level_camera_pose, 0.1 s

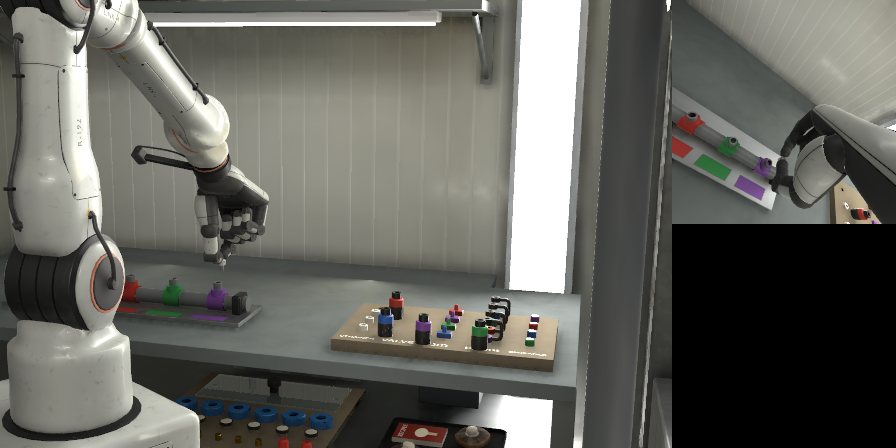R -201 370 1543, 1 100 0, 29 0 96, 0, tips 25 51 155, 26 79 157, 9 64 89, -14 61 79, -31 60 72. Base. Camera 472, 0 19 98, 100 -1 0
R450593636501600500529500596000t500500500i500500500m500500500r500500500l500500500 B500500500

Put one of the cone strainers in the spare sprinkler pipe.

R446593636499600500528501596000t501510496i502490495l501500500
